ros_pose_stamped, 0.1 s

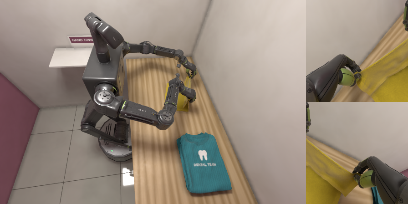R 588 5 159, 22 1 -98, 97 -11 22, 0, tips 15 47 121, 24 59 126, 4 59 126, -13 52 122, -28 53 109. L 638 237 160, 21 -10 -97, -93 29 -23, 0, tips 16 -43 123, 23 -58 126, 5 -57 126, -13 -50 121, -27 -51 110. Base. Camera 233 -625 1020, 7 56 -82, 100 -2 7
right_pose: {position: {x: 0.5877, y: 0.0053, z: 0.1593}, orientation: {x: 0.741, y: 0.662, z: 0.084, w: 0.071}}
right_gripper: {position: 0.0000}
right_thumb: {thumb_x: 0.0150, thumb_y: 0.0470, thumb_z: 0.1211}
right_index: {index_x: 0.0238, index_y: 0.0588, index_z: 0.1258}
right_middle: {middle_x: 0.0036, middle_y: 0.0595, middle_z: 0.1261}
right_ring: {ring_x: -0.0129, ring_y: 0.0516, ring_z: 0.1217}
right_little: {little_x: -0.0279, little_y: 0.0531, little_z: 0.1093}
left_pose: {position: {x: 0.6376, y: 0.2366, z: 0.1599}, orientation: {x: -0.588, y: 0.801, z: -0.101, w: 0.057}}
left_gripper: {position: 0.0000}
left_thumb: {thumb_x: 0.0159, thumb_y: -0.0432, thumb_z: 0.1228}
left_index: {index_x: 0.0225, index_y: -0.0584, index_z: 0.1264}
left_middle: {middle_x: 0.0054, middle_y: -0.0566, middle_z: 0.1256}
left_ring: {ring_x: -0.0129, ring_y: -0.0501, ring_z: 0.1214}
left_little: {little_x: -0.0274, little_y: -0.0515, little_z: 0.1096}
base: {forward: 0.0000, left: 0.0000, turn_left: 0.000}

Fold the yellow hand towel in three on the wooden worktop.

right_pose: {position: {x: 0.5761, y: 0.0088, z: 0.1571}, orientation: {x: 0.737, y: 0.666, z: 0.087, w: 0.071}}
right_thumb: {thumb_x: 0.0210, thumb_y: 0.0788, thumb_z: 0.1009}
right_index: {index_x: 0.0192, index_y: 0.0342, index_z: 0.1144}
right_middle: {middle_x: 0.0047, middle_y: 0.0444, middle_z: 0.1188}
right_ring: {ring_x: -0.0129, ring_y: 0.0523, ring_z: 0.1216}
left_pose: {position: {x: 0.6229, y: 0.2414, z: 0.1576}, orientation: {x: -0.593, y: 0.797, z: -0.102, w: 0.057}}
left_thumb: {thumb_x: 0.0207, thumb_y: -0.0797, thumb_z: 0.1003}
left_index: {index_x: 0.0192, index_y: -0.0321, index_z: 0.1138}
left_middle: {middle_x: 0.0049, middle_y: -0.0434, middle_z: 0.1194}
left_ring: {ring_x: -0.0129, ring_y: -0.0500, ring_z: 0.1214}
left_little: {little_x: -0.0273, little_y: -0.0514, little_z: 0.1096}
base: {forward: -0.0001, left: 0.0000, turn_left: 0.000}
